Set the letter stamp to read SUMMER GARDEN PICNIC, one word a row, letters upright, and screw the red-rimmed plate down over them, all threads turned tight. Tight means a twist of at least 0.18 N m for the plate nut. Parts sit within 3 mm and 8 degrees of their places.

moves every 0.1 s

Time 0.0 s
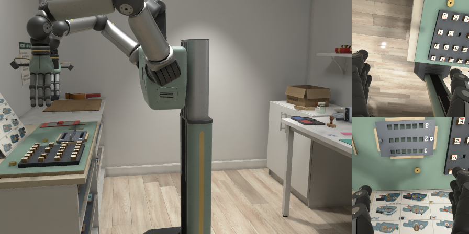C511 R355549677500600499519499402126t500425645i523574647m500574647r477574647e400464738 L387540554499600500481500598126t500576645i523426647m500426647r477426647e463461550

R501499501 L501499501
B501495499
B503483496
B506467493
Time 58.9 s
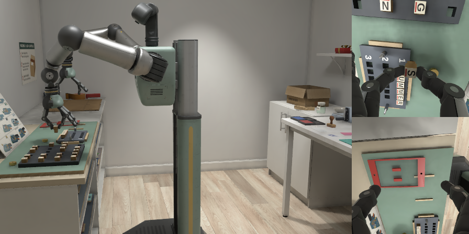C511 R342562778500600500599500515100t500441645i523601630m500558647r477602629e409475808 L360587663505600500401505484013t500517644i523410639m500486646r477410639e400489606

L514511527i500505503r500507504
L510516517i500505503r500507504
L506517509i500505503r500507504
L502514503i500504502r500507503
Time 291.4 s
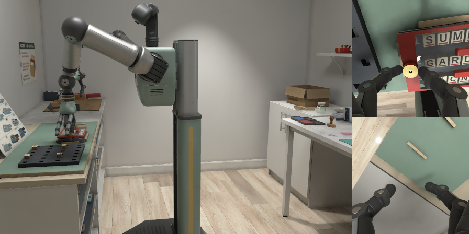C511 R354565776500600500438500422048t500467645i523603629m500532646r477603629e413484817 L375594662500600500506500600024t500522645i523397628m500480647r477397628e404481606

L501491499t500504500m500496500
L501484499t500509500m500491500r500500501
L502475497t500512500i500501501m500489500
L504468494t500512500m500488500
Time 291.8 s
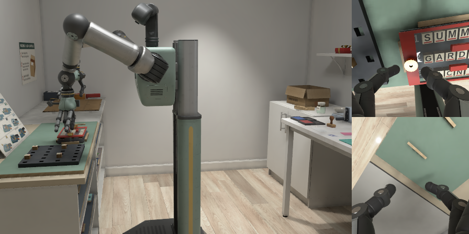C511 R354565776500600500438500422048t500467645i523603629m500532646r477603629e413484817 L375588661500600500507500600037t500528645i523397628m500473647r477396628e407477605

L507463485t500512500m500488500
L511464474t500512500m500488500e527479479
L515468467t500510500m500491500
L516474464m500494500
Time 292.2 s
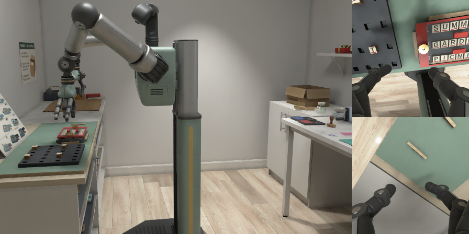C511 R354565776500600499438500422048t500467645i523603629m500532646r477603629e413484817 L379573652500600501507499600063t500541645i523398629m500460647r477399630e418469595

L515480466
L514483469
L512487474
L510489478
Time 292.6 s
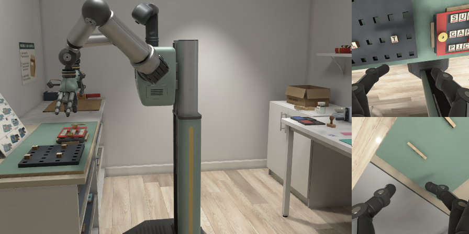C511 R354565775500600500438500422048t500467645i523603629m500532646r477603629e413484817 L385565639500600501507499600069t500544645i523398629m500457647r477399630e430467584

L508492483
L506494488
L503496494
hold
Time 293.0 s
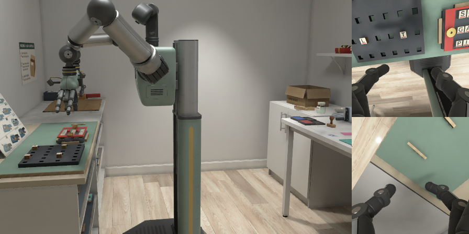C511 R354565775500600500438500422048t500467645i523603629m500532646r477603629e413484817 L387563633500600501507499600069t500544645i523398629m500457647r477399630e435467580

L501500500
hold
hold
hold
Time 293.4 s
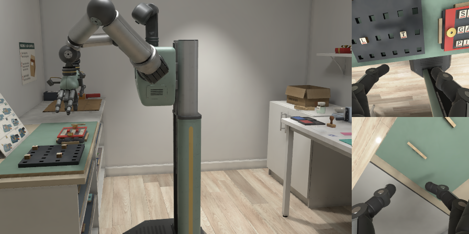C511 R354565775500600500438500422048t500467645i523603629m500532646r477603629e413484817 L387563633500600500507500600069t500544645i523398629m500457647r477399630e435467580

hold
hold
hold
hold
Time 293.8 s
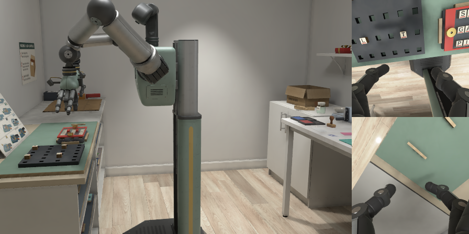C511 R354565775500600500438500422048t500467645i523603629m500532646r477603629e413484817 L387563633500600500507500600069t500544645i523398629m500457647r477399630e435467580

done
